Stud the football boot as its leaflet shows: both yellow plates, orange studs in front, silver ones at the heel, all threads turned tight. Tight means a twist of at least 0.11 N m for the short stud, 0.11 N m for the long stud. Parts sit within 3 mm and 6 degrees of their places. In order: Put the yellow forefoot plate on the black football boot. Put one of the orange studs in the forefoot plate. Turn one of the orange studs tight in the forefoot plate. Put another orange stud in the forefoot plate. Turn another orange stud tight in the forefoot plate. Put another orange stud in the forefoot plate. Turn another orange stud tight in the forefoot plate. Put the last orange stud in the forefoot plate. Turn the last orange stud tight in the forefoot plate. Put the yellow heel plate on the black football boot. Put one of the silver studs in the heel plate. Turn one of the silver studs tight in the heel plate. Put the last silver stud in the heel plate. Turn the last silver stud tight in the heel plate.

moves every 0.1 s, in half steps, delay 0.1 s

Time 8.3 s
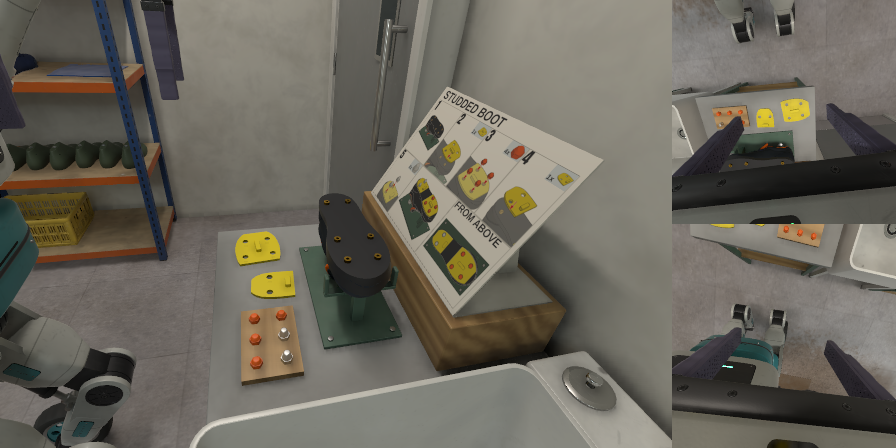C533 R408539340500600500529500404128e402497270 L432538409500600500471500596128e368492442

hold
R500494500 L500494500
R500480500e500482500 L500480500e500482500
R500464500e500464500 L500464500e500464500
R500454500e498456501 L500454500e502456499
R500452500e498456501 L500452500e500458497
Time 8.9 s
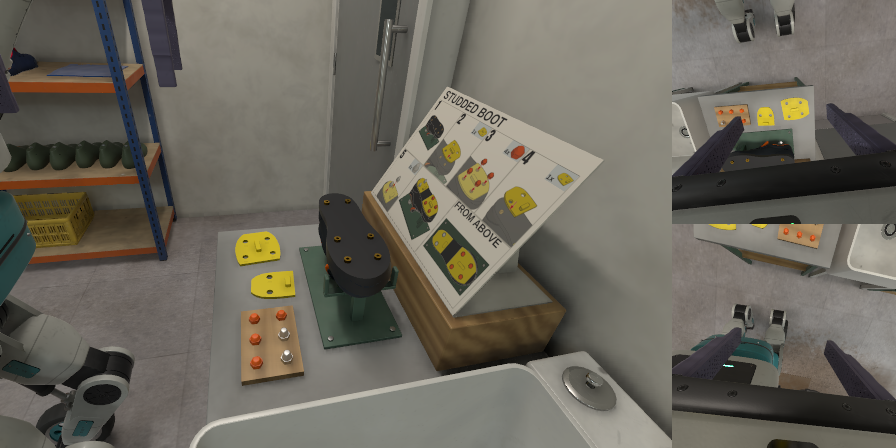C533 R408533340500600500529500404128e402493270 L432532409500600500471500596128e368488441

R500456500e498458501 L500456500e500458497
R500466500e502462499 L500464500e500460503
R500480500e503472498 L500480500e499468506
hold
hold
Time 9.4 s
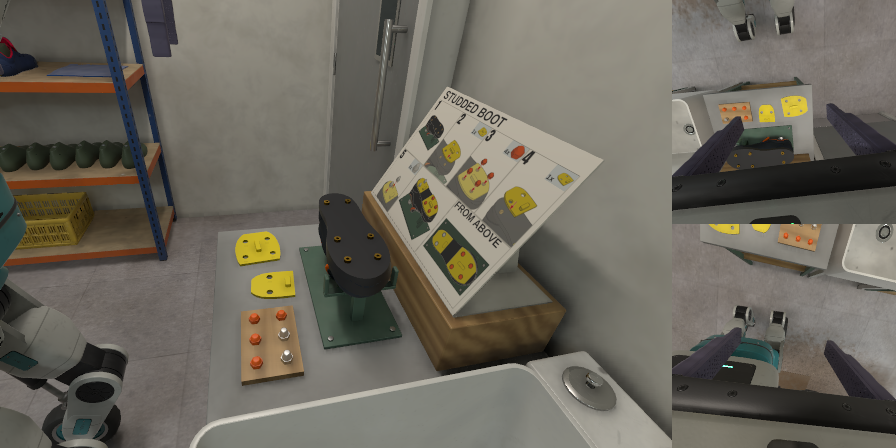C533 R408524340500600500529500404128e402483270 L432522409500600500471500596128e368477442

hold
hold
hold
B503500495
R500500500 B512500483
B523499467
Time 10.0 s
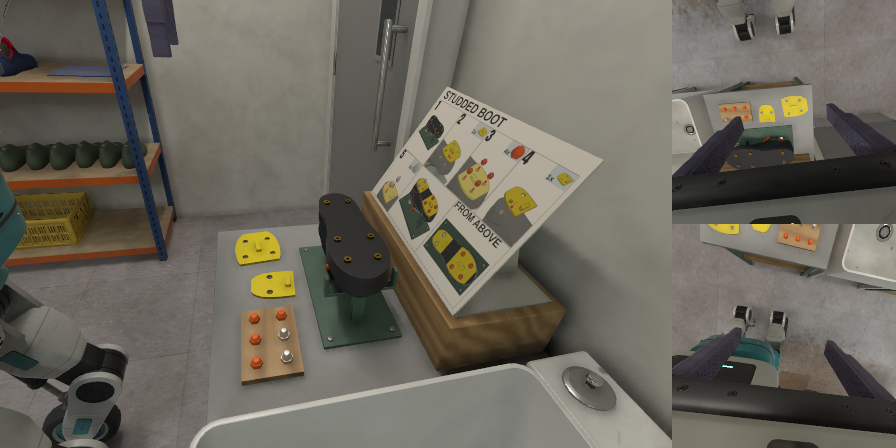C533 R409524340500600500528500404128e402482270 L433522409500600500472500596128e369477442

B533499453
L506502498 B540498442
R500500497 B545497436
L500500497 B546497434
B544498436
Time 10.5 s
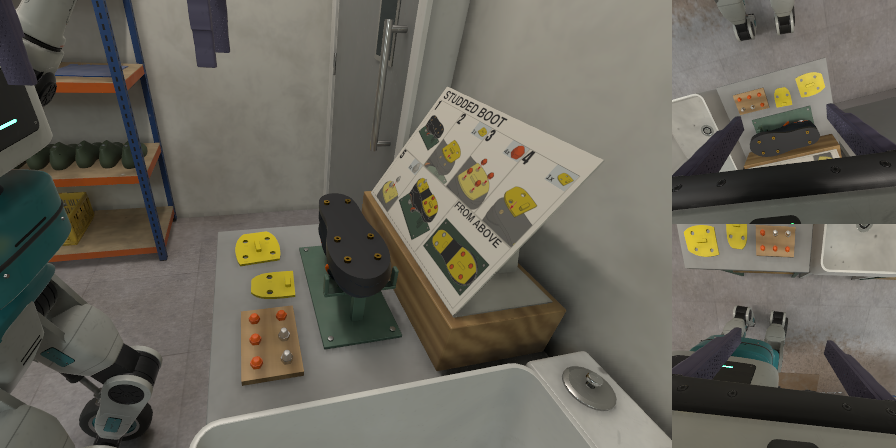C533 R422524330500600500510500400128e403483262 L459522393500600500490500599128e402477437

B540498442
B533498452
B523499466
R498500501 B512500482
L495498503
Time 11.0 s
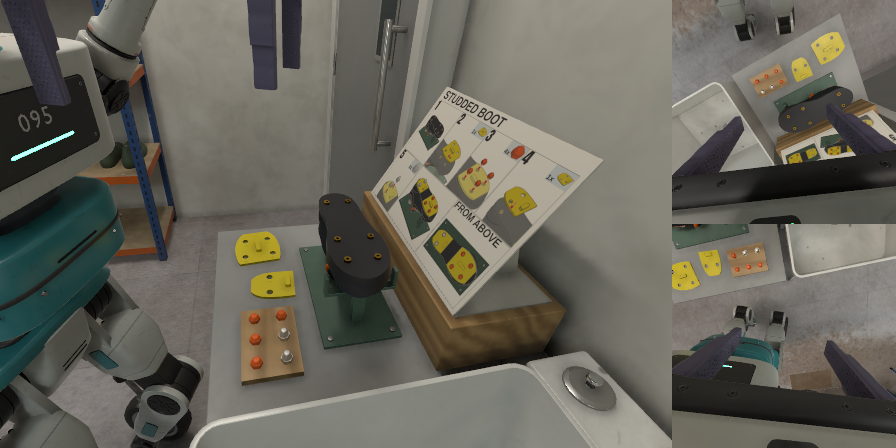C533 R435524316500600500490500401128e402483254 L484523370500600500510500599128e437477425

R498498504 L496498505
hold
hold
hold
hold
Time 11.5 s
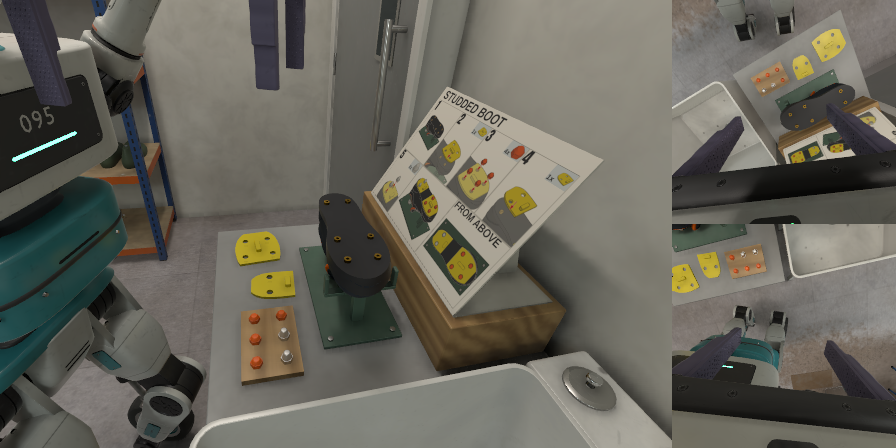C533 R435524316500600500489500401128e402482254 L484522370500600500511500599128e438477425

hold
R490500480 L493522515500498500460
R479500456 L487548529500498500460e502510555
R470500441 L480570544500496500460e506520577
R469500436 L477584553500492500500e499520584
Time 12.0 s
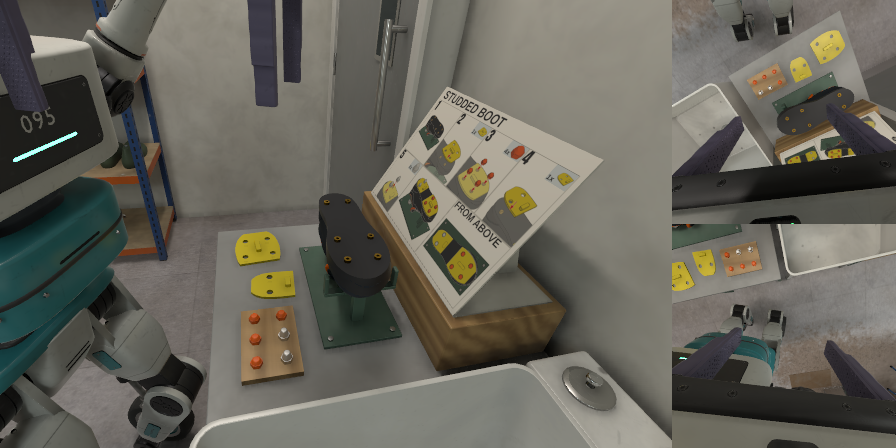C533 R432524310500600500489500401128e399485250 L482530374500600500510500600128e438478431

R472500444e463526465 L473592559500490500500e497528586
R476500456e462516478 L471596560501488502460e503540584
R488500477e477506489 L471598560500486503470e499542577
R497500492 L474596560498484501500e490536569
R500500500 L474596560500482500500
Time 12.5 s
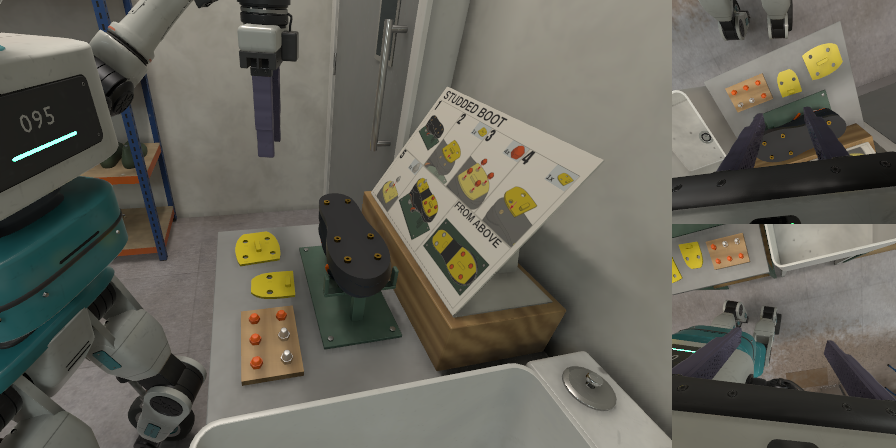C533 R426524298500600501489501401128e390491241 L475556391500600500498500600060e438487455

L473596559501480502500e494552563
L473596559501478502500e495560562
L473596559500480500500e497574564
L475596557500482500500e495586565
L475598557500484500500e488586555
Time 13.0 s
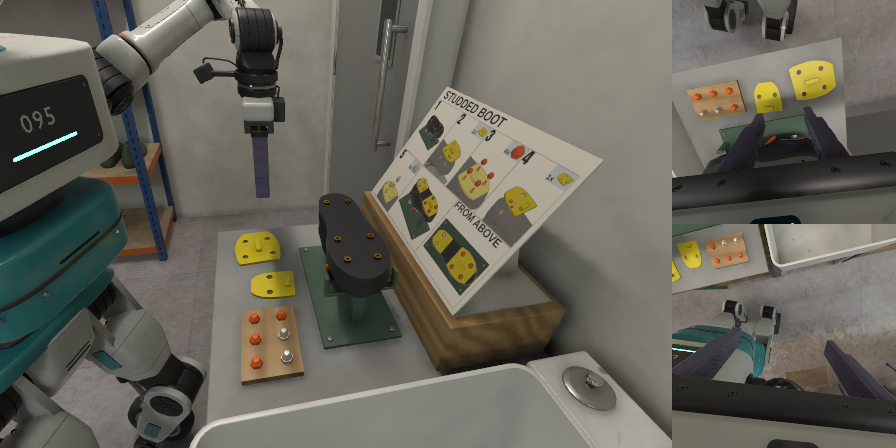C533 R426524298500600500489500401128e390491242 L467584407500600499479501598060e436503473

L475598557502488499500e478588552
L475598555502490499500e472592550
L476596552500492500500e464588543
L478592545501494502500e468568530
L488576528
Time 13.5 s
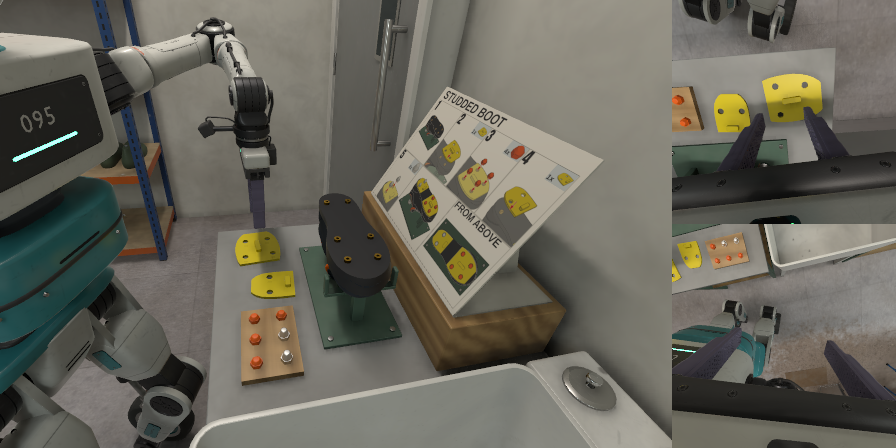C533 R426524298500600500489500401128e390491242 L460611422500600499469501595060e429528488

L494556512
L498528504
hold
hold
L500500500
hold
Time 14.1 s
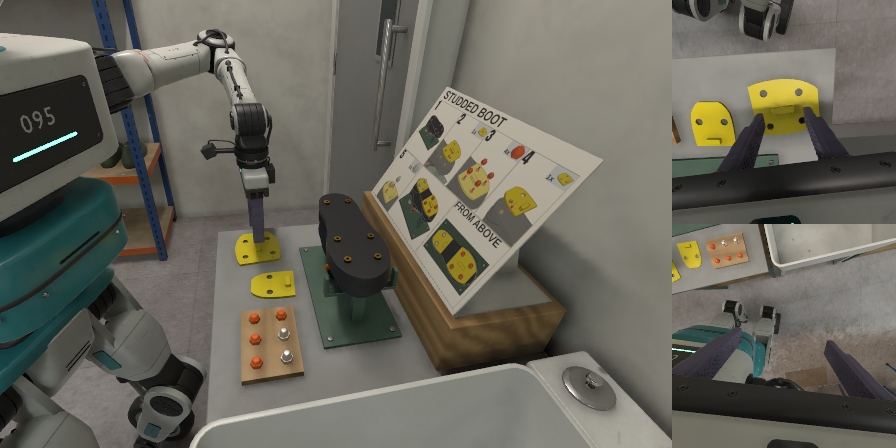C533 R426524298500600500489500401128e390491242 L459621425500600500468500595060e427534490

L502510499
L500528497499498498500
L500538497e508522497
L500534500e504522499
L501526502e507514495
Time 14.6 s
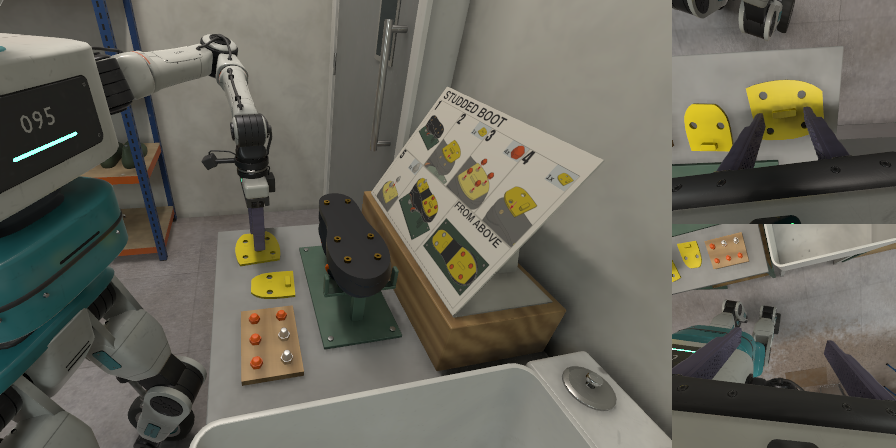C533 R426524298500600500489500401128e390491242 L459627425500600500467500594060e428536489

L500520500
L499512498500500500500
L500504500
hold
L500500500500500500460
L500500500500500500460
L500500500500500500460
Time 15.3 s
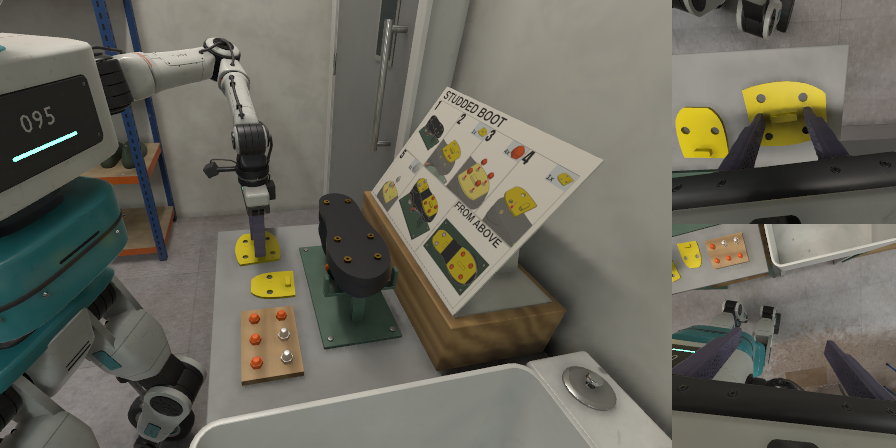C533 R426524298500600500489500401128e390491242 L459631425500600500467500594060e429538489

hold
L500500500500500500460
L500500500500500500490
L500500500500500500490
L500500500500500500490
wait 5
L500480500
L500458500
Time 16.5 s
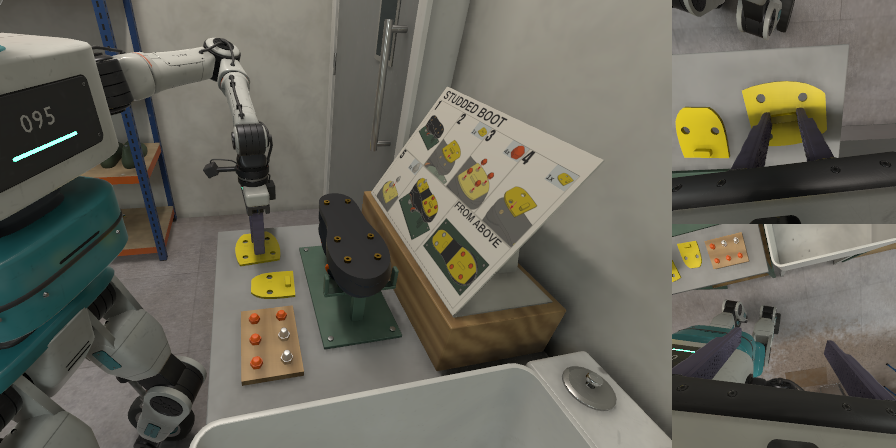C533 R426524298500600500489500401128e390491242 L459631425500600500467500594039e429538489

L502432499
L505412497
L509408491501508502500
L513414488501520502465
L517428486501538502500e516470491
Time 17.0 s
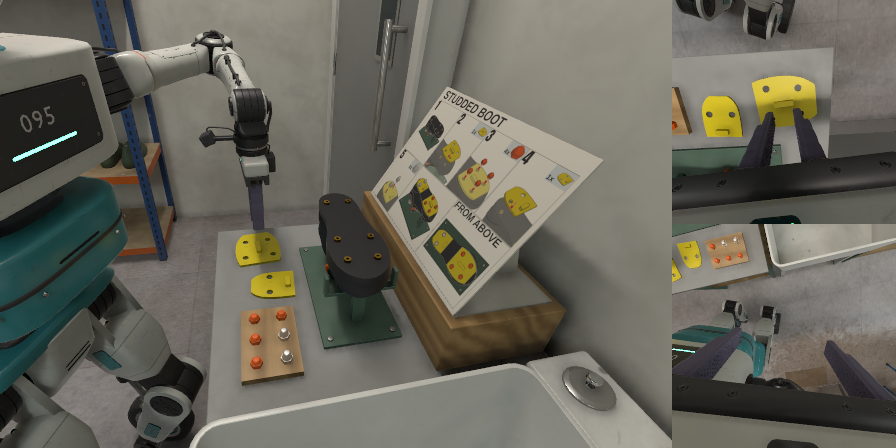C533 R426524298500600500489500401128e390491242 L460612424501600500469500595029e426534490

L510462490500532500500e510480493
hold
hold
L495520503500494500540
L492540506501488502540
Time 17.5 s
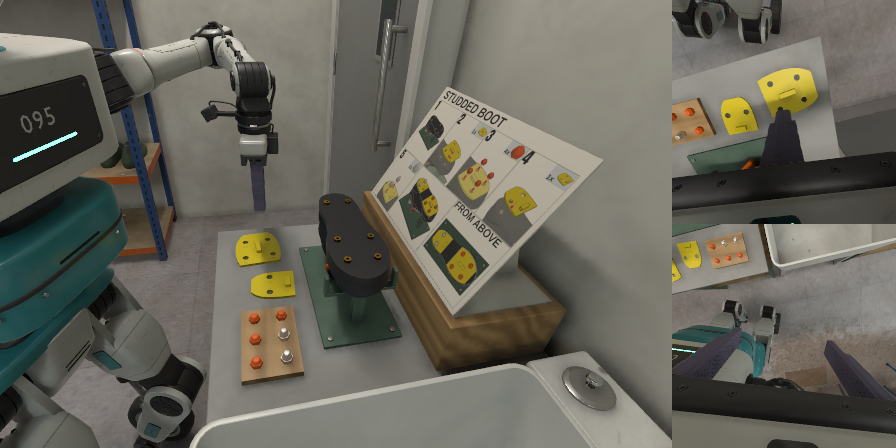C533 R426524298500600500489500401128e390491242 L463602422501600500488500599000e428530489

L489560508501480502540
L489570508500476500540
L490564507500480500537
L493548505500486500500
L497526502499492498500
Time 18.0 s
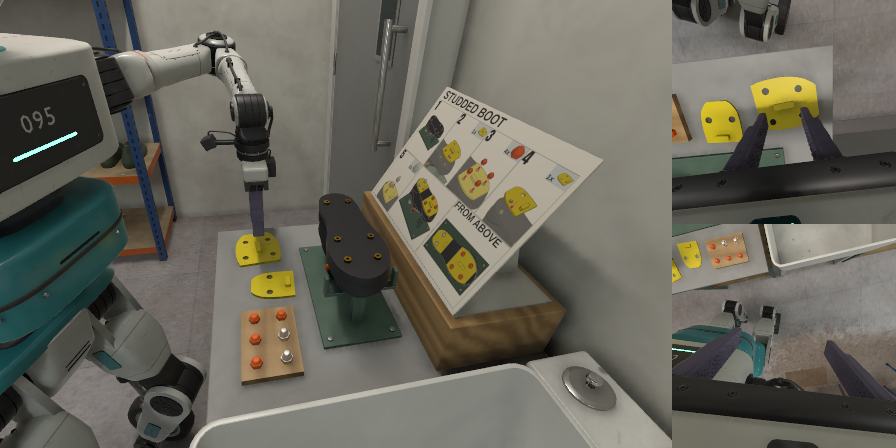C533 R426524298500600500489500401128e390491242 L460618424499600500471499596060e428535490

hold
hold
hold
hold
hold
L502518499
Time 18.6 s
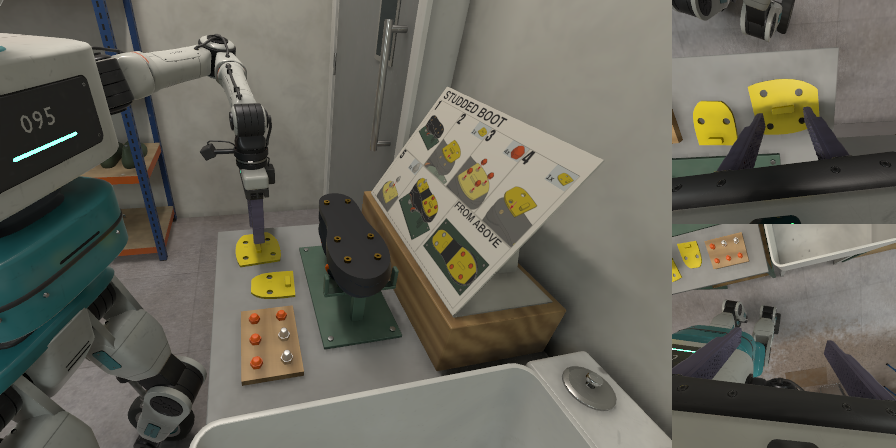C533 R426524298500600500489500401128e390491242 L459621424500600500468500595060e427537490

L500538497
L502540499
L502530499e511498495
L500522500e510498493
L500514500
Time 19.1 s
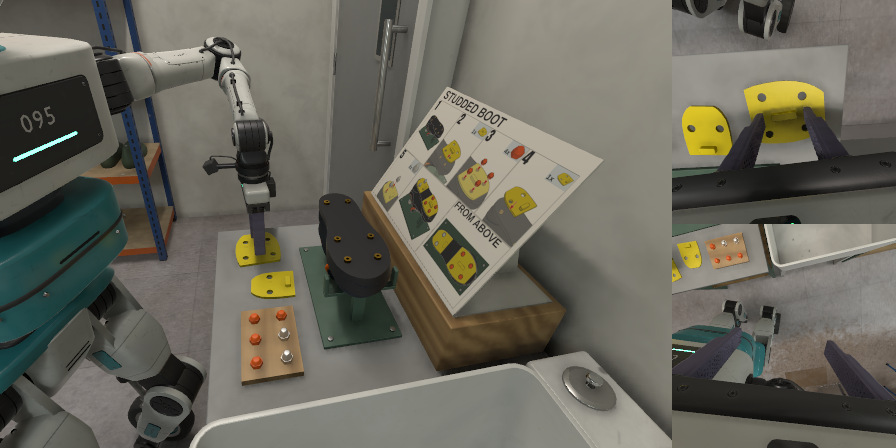C533 R426524298500600500489500401128e390491242 L460629424500600500468500595060e430538489

L498508501
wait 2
L500500500500500500460
L500500500500500500460
L500500500500500500460
hold
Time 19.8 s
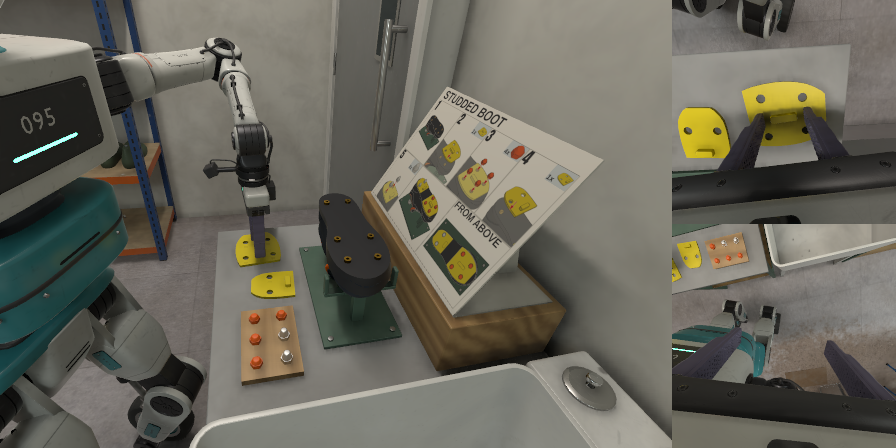C533 R426524298500600500489500401128e390491242 L459631424500600500468500595060e430538488

L500500500500500500460
L500500500500500500490
L500500500500500500490
L500500500500500500490
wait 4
L500482500
L502458499
L503432498
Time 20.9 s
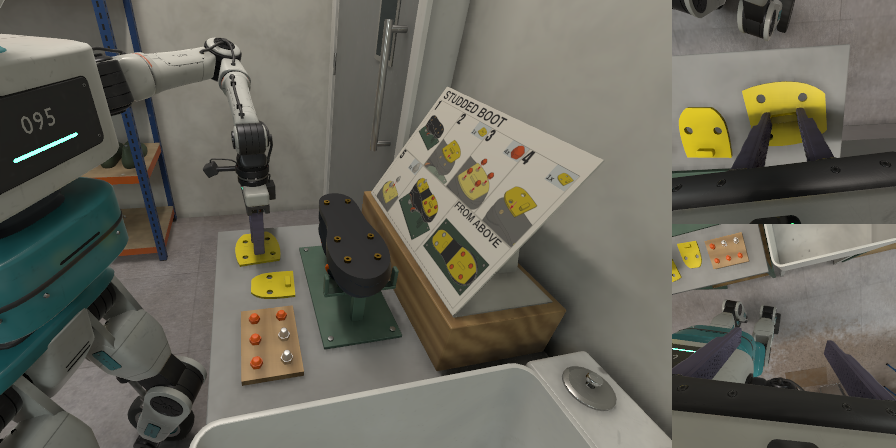C533 R426524298500600500489500401128e390491242 L460629424500600500468500595039e430538489

L505412497
L509408491501508502500
L513412488501520502500
L520418483500550500500
L525424480500580500500e523466484
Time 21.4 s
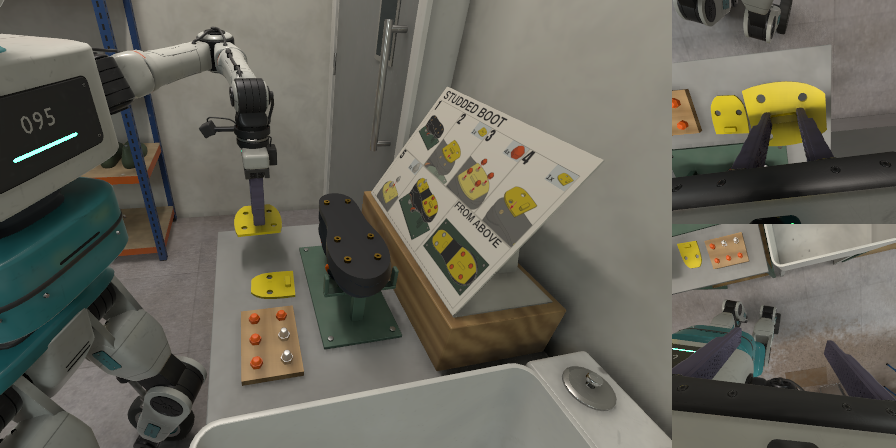C533 R426524298500600500489500401128e390491242 L462607422500600500475500597039e428532489

L531430475501596502500e533460477
L538434470501604502500e540462469
L545442463500606500500e543468464
L550450460499608498500e545476460
L555460456499608498500e549478452
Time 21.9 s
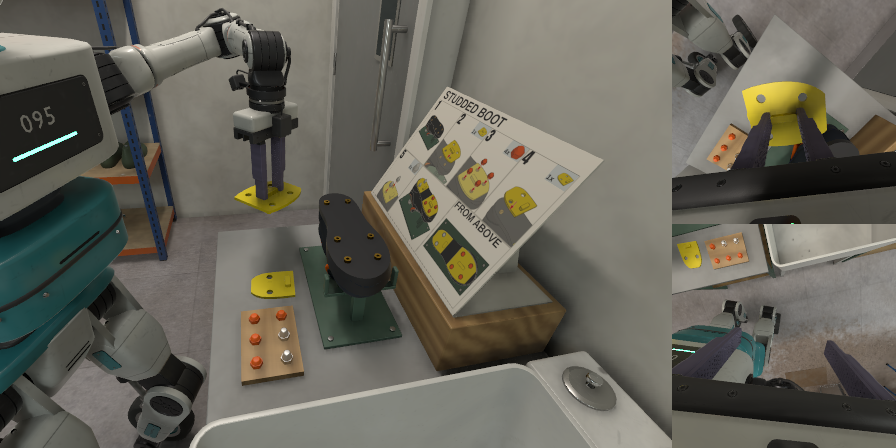C533 R426524298500600500489500401128e390491242 L471588414499600500561500580039e438523482

L559468453499608498500e552482446
L563476450500608497500e551488444
L563486450500606497500e548494443
L564492449499606498500e545500443
L564498449499608498500e545506439
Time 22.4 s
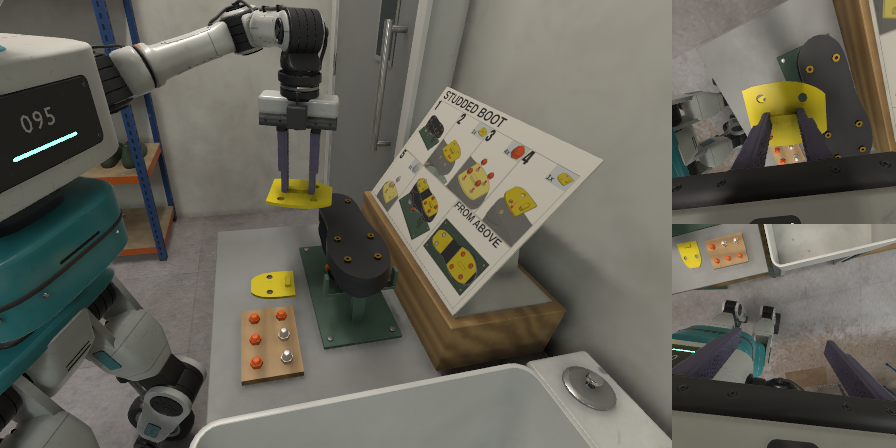C533 R426524298500600500489500401128e390491242 L487579401499600500599501488039e452519466

L566506448499608498500e542510438
L566512448499606498500e538512436
L564516449498594497500
L561522451499576496500
L556528458500546497500
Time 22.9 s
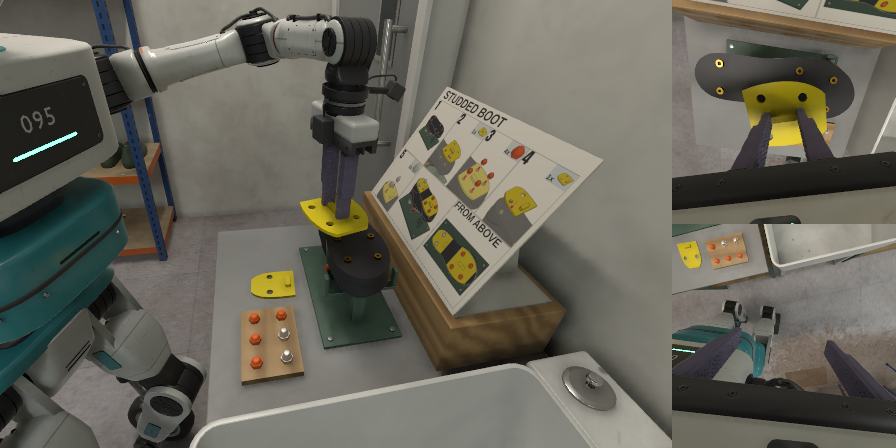C533 R426524298500600500489500401128e390491242 L505581386498600500544501410039e463522448

L546532465499518498500
L528530480
L509526496500502497500
L501514502
hold
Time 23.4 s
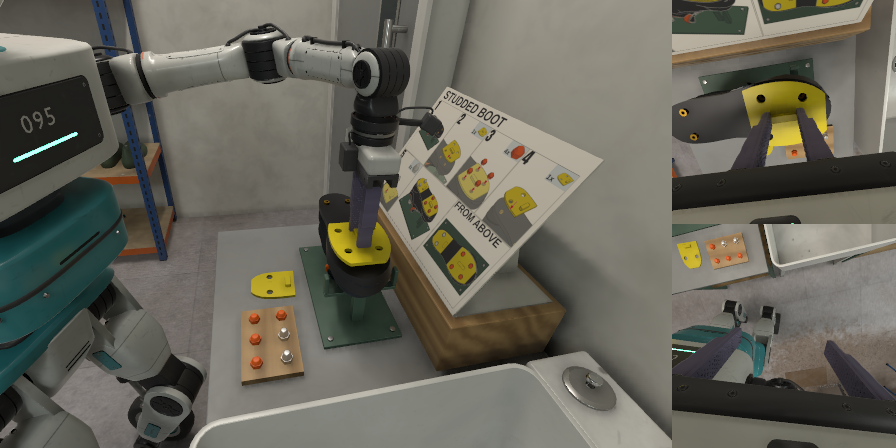C533 R426524298500600500489500401128e390491242 L515589379499600500523500403039e468526437

hold
L501502502499498498500
hold
L500504500500498500500
L500508500
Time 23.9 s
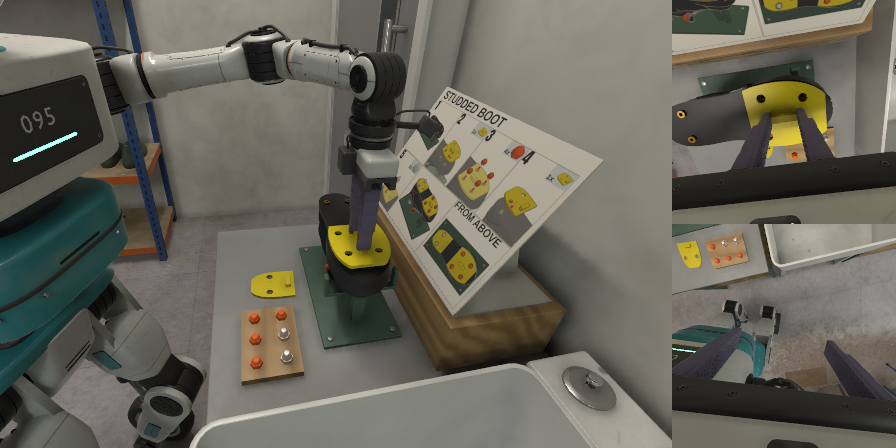C533 R426524298500600500489500401128e390491242 L515590379500600500524500403039e468527438

L500510500
L500508500
L500508500
L500510500
L500512500
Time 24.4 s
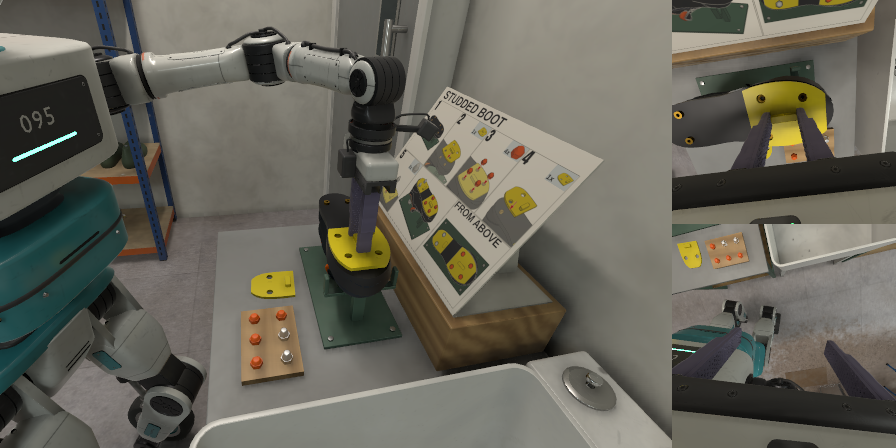C533 R426524298500600500489500401128e390491242 L515591379500600499524499403039e468528438

L500510500
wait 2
L500504500501500502500
L498502501e499492498
hold
L497502500
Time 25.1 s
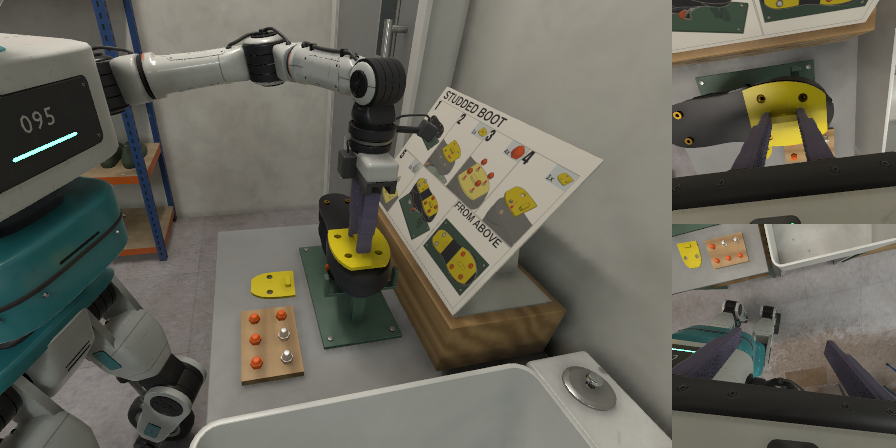C533 R426524298500600500489500401128e390491242 L515591379500600499524499403039e468527438

L496502498
L498500497
L499500498
L500502500
hold
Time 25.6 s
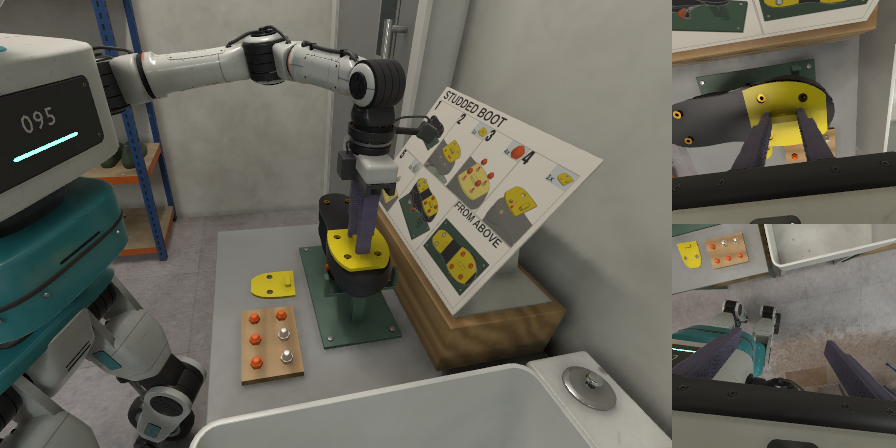C533 R426524298500600500489500401128e390491242 L514592379500600500524500403039e468527438

L501504502
hold
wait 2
L501502502500500500510
hold
hold
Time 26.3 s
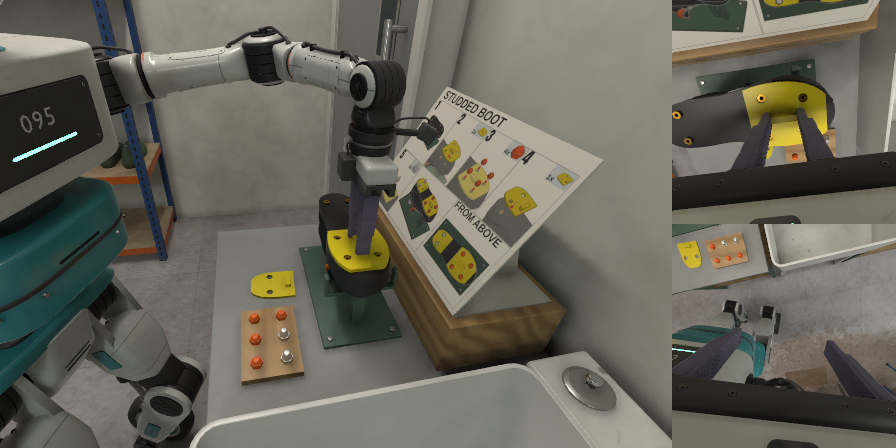C533 R426524298500600500489500401128e390491242 L514592379500600500524501403039e468527437

hold
hold
hold
L499488498
L494464499
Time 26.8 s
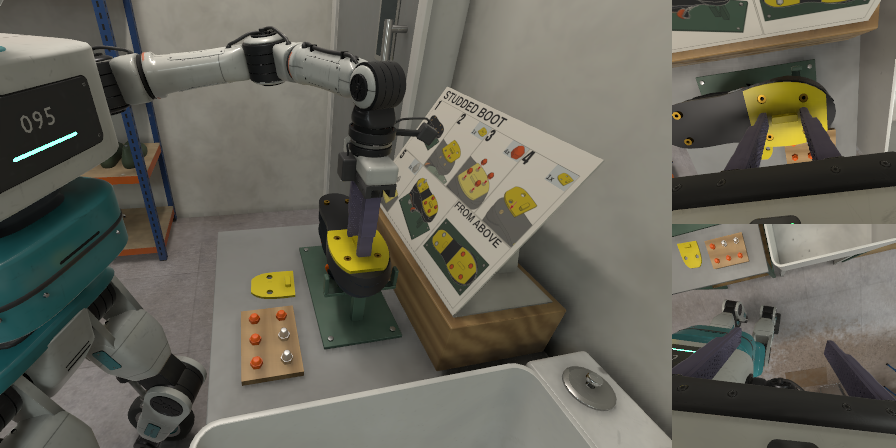C533 R426524298500600500489500401128e390491242 L515592379500600500524500403049e468527438

L484452494499492498483
L466458490500480500500
L453470487500460500500
L448480486500436500500e491474511
L445488485500416503500e491478511
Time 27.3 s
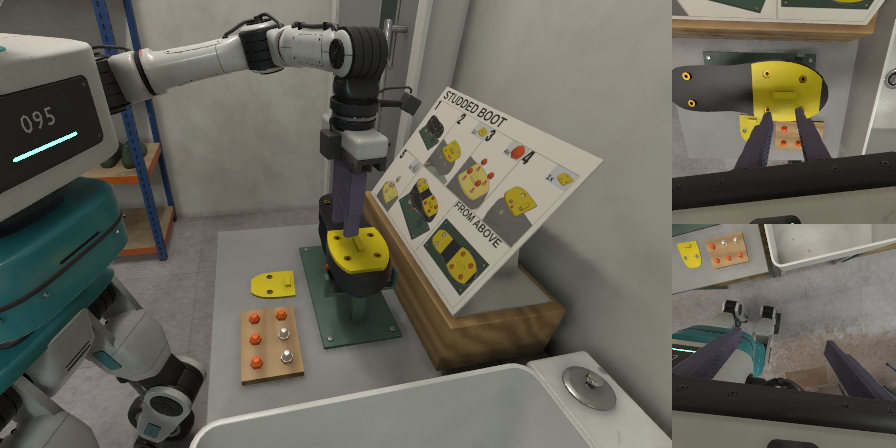C533 R426524298500600500489500401128e390491242 L506582377501600500546499411032e466523440

L444496484500404503500e491480509
L446510482500398503500
L447520484500396503500
L452530485498396501500e496492505
L460538489500396500500e497492502
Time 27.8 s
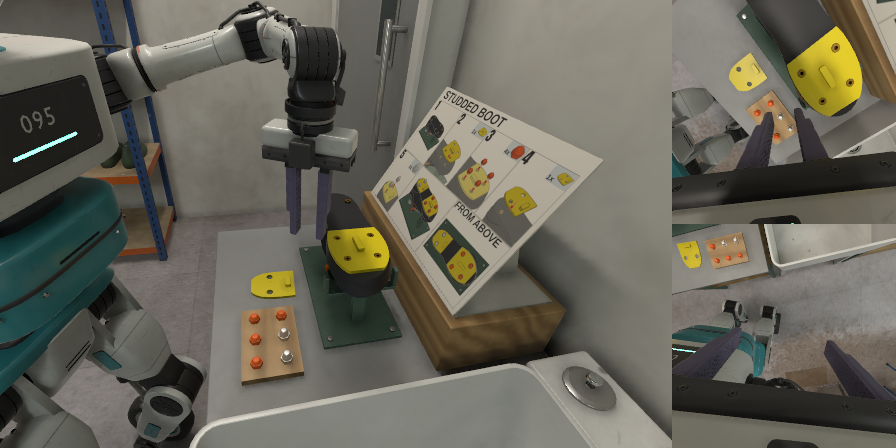C533 R426524298500600500489500401128e390491242 L491584372500600500599500485032e464518442

L466546490501396502500e500500497
L471552491500396503500e502504496
L478554494498396501500e504506495
L484556494500398500500e505510497
L487558495498398501500e506510491
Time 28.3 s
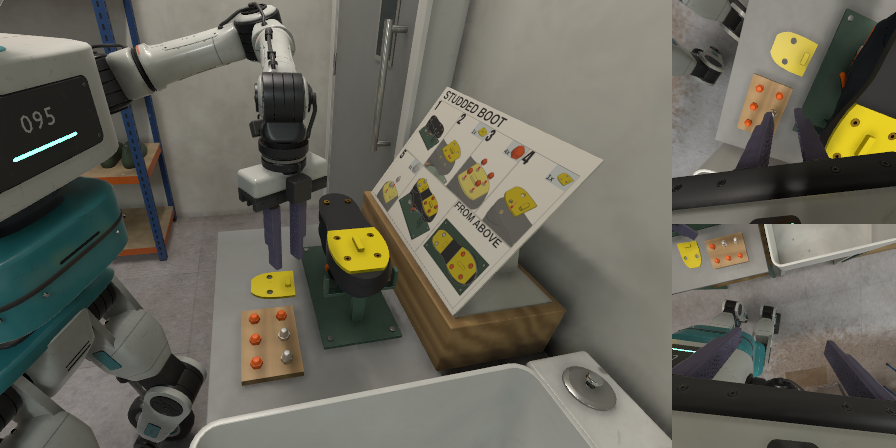C533 R426524298500600500489500401128e390491242 L483598370500600500566500575032e464517442

L490558497498396501500e506510491
L493558500500406500500e506512491
L496558501500422500500e507518490
L497556500500444500500e509522491
L499552498500470500500e509522491
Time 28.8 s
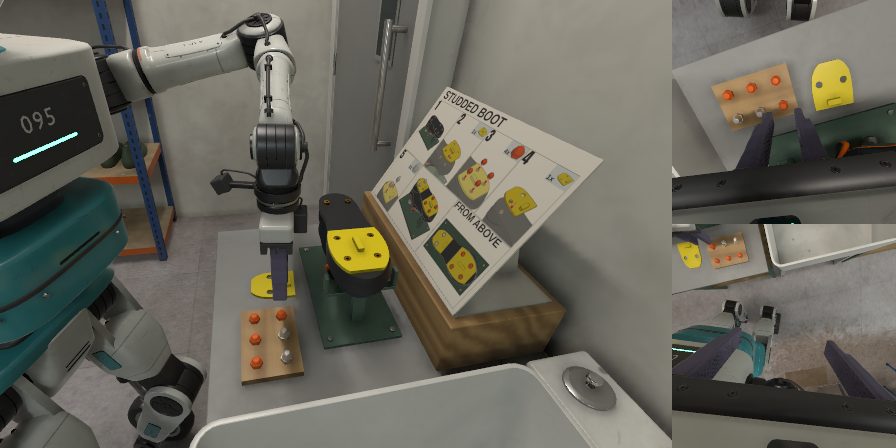C533 R426524298500600500489500401128e390491242 L481614369500600500486500599032e466521439

L499538498498488501500e505516494
Le502508499
L500502500
hold
hold
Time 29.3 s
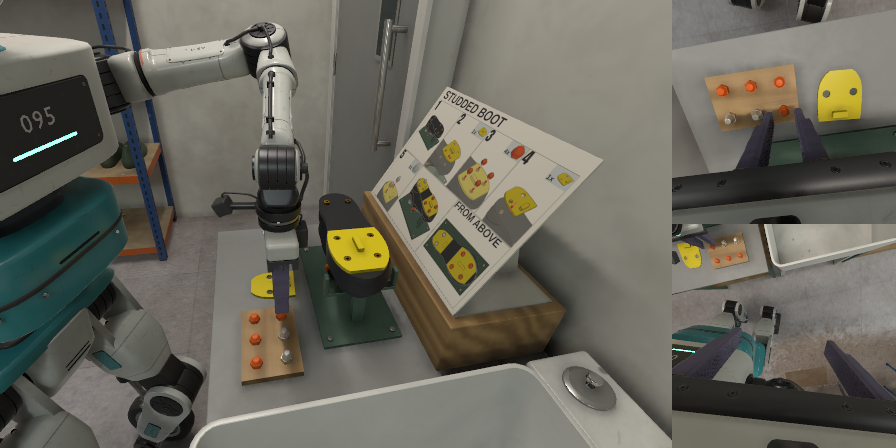C533 R426524298500600500489500401128e390491242 L481621369499600500477500597032e467525438

L500516500
L501530502
L501532502
L500524500502500499500
L500518500
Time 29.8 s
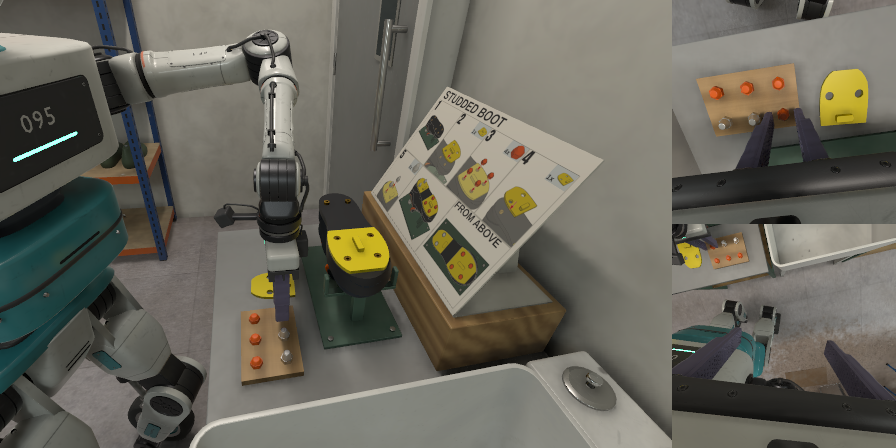C533 R426524298500600500489500401128e390491242 L481627369499600500477500597032e468528437

L502514499
hold
L500502500
L500500500499500498468
hold
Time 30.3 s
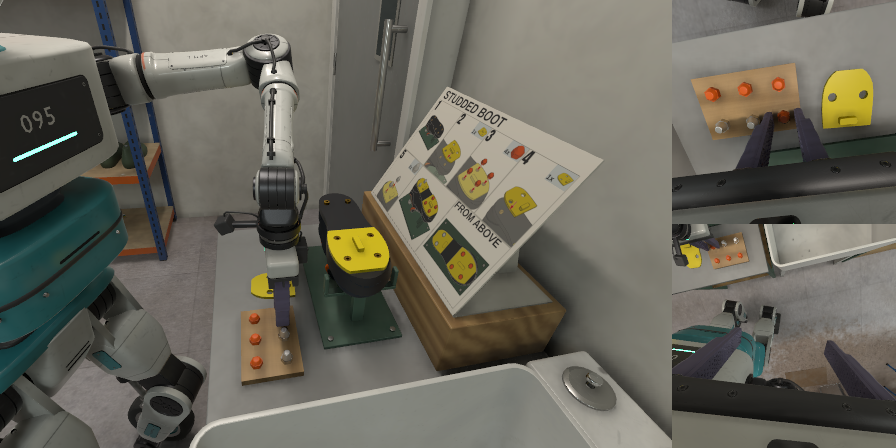C533 R426524298500600500489500401128e390491242 L481629369500600500477500597032e469529436

L500500500500500500500
hold
hold
hold
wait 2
L500480500
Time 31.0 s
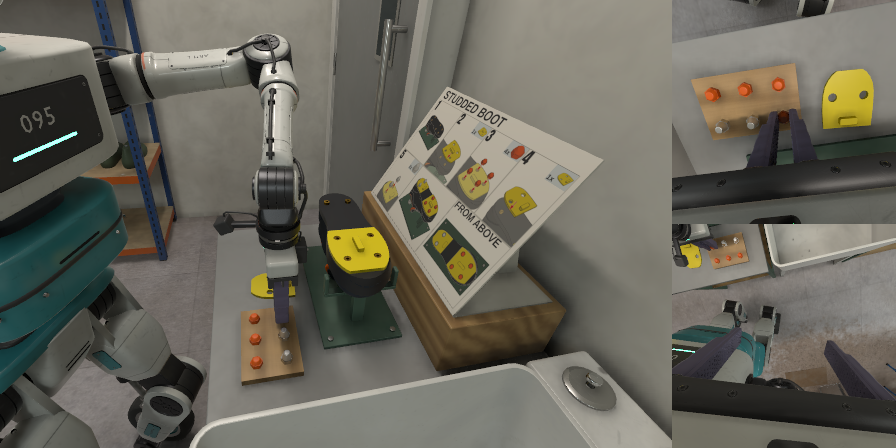C533 R426524298500600500489500401128e390491242 L481629369500600500477500597017e468529436

L500456500
L501432502500498500500e489460513
L505412504501494502500e485450513
L511396505501482502500e482448516
R500500500 L519390509500466500500e479448515
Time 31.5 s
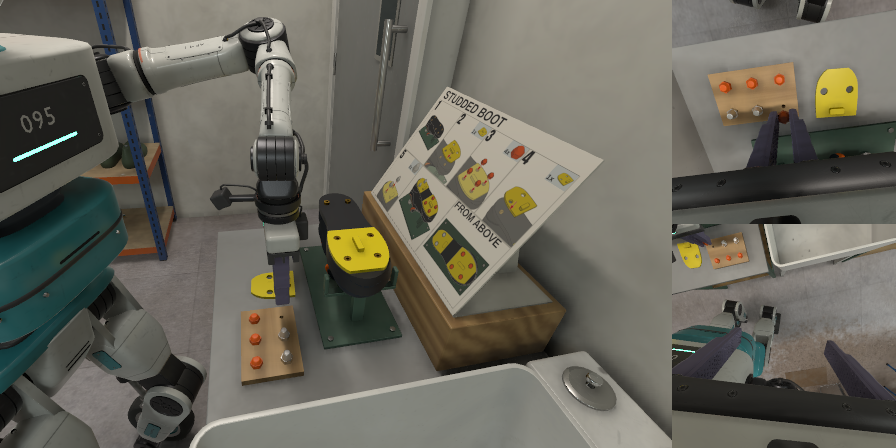C533 R426524298500600500489500401128e390491242 L482615370501600500475500597017e466521439

L528390515500448500500e478448514
L537396518500432503500e477452509
L553406526501416502500
L568420533500406500500
L582442539500408500500
